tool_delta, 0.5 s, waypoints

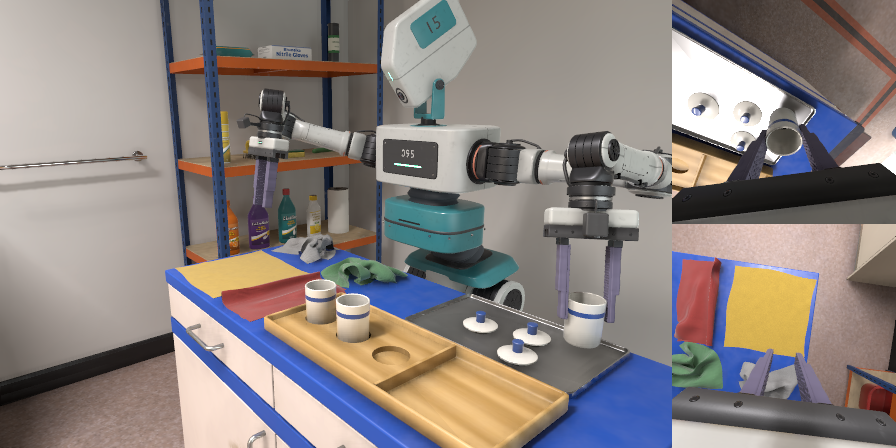R -196 248 1263, -13 99 -11, -60 0 80, 40. L 396 331 727, -6 97 -25, 97 0 -23, 56. Base. Camera 404, 0 24 97, 100 1 0

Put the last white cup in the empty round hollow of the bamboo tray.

R500500500 L487488468500500500495 B500500500
